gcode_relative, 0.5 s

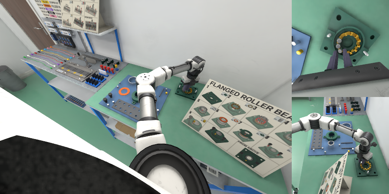R 853 -14 900, 0 0 -100, 63 -78 0, 17. Base. Head 26 50. Camera 239 34 1439, 58 28 -77, 44 -90 0

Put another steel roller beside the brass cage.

G91 G1 X-43.8 Y59.0 Z21.3 A0.0 B0.0 C0.5 S25.8
